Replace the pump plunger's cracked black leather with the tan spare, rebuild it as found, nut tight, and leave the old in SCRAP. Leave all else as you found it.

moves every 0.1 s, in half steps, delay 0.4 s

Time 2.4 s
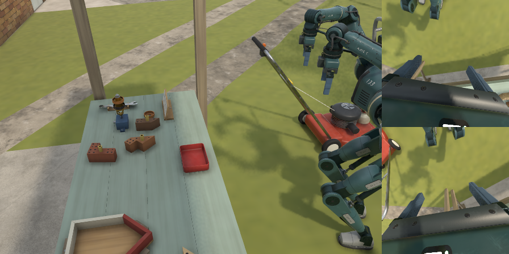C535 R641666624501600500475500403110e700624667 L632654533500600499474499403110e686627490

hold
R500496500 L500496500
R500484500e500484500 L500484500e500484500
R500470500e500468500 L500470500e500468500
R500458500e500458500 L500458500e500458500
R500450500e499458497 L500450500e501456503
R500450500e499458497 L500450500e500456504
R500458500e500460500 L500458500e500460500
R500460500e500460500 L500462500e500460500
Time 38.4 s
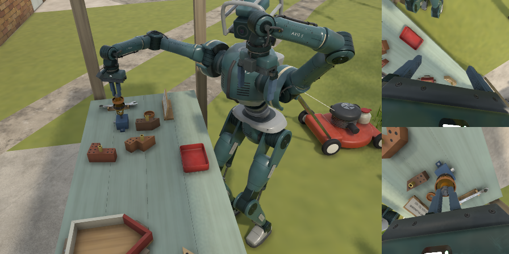C535 R406685585500600500401500512017e450640646 L550623472500600499563499423110e616597491

R500496500500392500500
R500496500500394500500
R500494500500394500500
R500494500500392500500
R500494500500400500500e501494498
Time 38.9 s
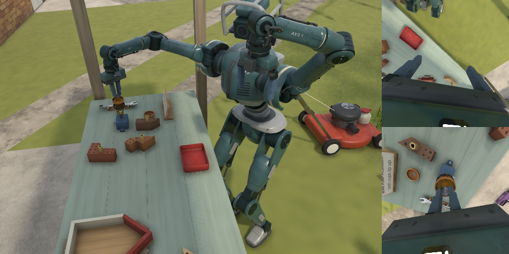C535 R406685585500600500437500423017e450640646 L550623472500600499563499423110e616597491

R500494500500438500500
R500494500500478500500
hold
hold
R500500500500500500500
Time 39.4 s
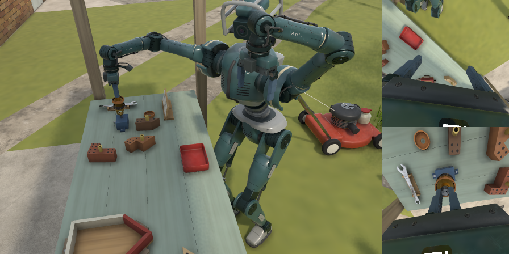C535 R406685585500600500525500403017e449641646 L550623472500600499563499423110e616597491

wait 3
R500498500500502500510
R500496500499508502500
R502496501500544500500
R502500501500584500500
R500502500500602500500
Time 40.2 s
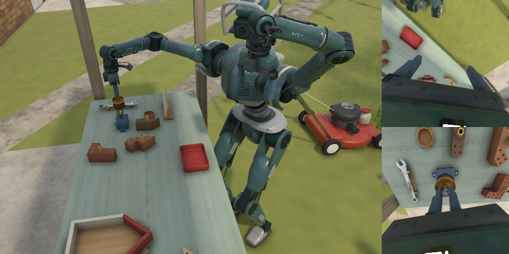C535 R406685585501600500529500404017e450641645 L550623472500600499563499423110e616597491

R500502500500606500500
R500500500500608500500e501492498
R500500500500608500500
R500500500500606500500
R500500500500606500500
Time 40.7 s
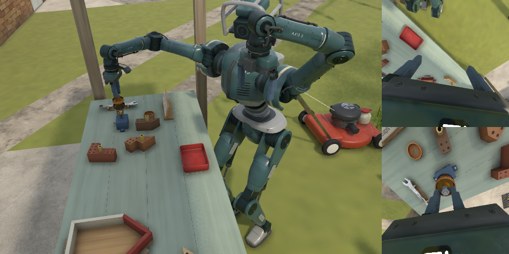C535 R406685585500600500477500403027e450641646 L550623472500600499563499423110e616597491

R500500500500608500500e503492502
R500500500500608500500
R500500500500606500500
R500500500500606500500
R500502500500608500500
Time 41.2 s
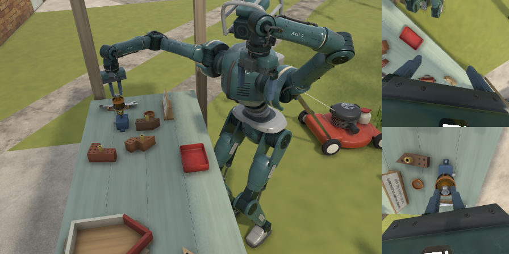C535 R406685585500600500409500458027e450640646 L550623472500600499563499423110e616597491

R500500500500608500500e503492502
R500500500500606500500
R500500500499606502500
R500502500500608500500
R500500500500608500500
